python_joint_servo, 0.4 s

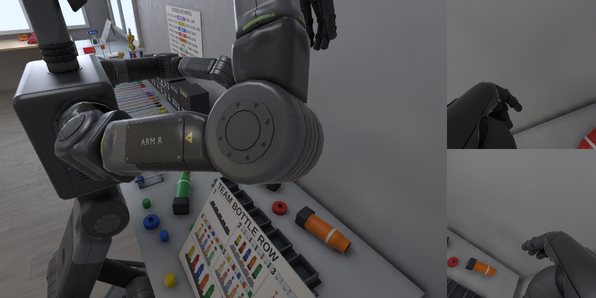R joints 120 57 -59 102 -88 115 -135, 367 -293 631, 0 0 -100, 100 0 0, 96, tips 15 -12 123, 21 106 124, 4 106 125, -13 107 122, -28 104 102. L joints 82 23 -80 99 41 -94 82, 539 62 307, 10 3 -99, -97 -21 -10, 44, tips 15 -6 125, 15 -87 125, 6 -44 75, -10 -40 66, -22 -39 60. Torso joints 391. Base. Camera 33 -664 732, 39 73 -56, 88 -48 -1
right.servo_j([2.101, 0.987, -1.036, 1.787, -1.538, 2.009, -2.350])
right.gripper.move(0.096)
right.move_thumb(0.015, -0.012, 0.123)
right.move_index(0.021, 0.106, 0.124)
right.move_middle(0.004, 0.106, 0.125)
right.move_ring(-0.013, 0.107, 0.122)
right.move_little(-0.028, 0.104, 0.102)
left.servo_j([1.433, 0.405, -1.400, 1.732, 0.710, -1.643, 1.435])
left.gripper.move(0.044)
left.move_thumb(0.015, -0.006, 0.125)
left.move_index(0.015, -0.087, 0.125)
left.move_middle(0.006, -0.044, 0.075)
left.move_ring(-0.010, -0.040, 0.066)
left.move_little(-0.022, -0.039, 0.060)
torso.move(0.391)
base.move(0.000, 0.000, 0.000)

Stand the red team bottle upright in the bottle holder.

left.servo_j([1.230, 0.340, -1.519, 1.637, 0.436, -1.585, 1.628])
left.move_middle(0.006, -0.043, 0.075)
left.move_ring(-0.010, -0.040, 0.067)
left.move_little(-0.021, -0.038, 0.060)
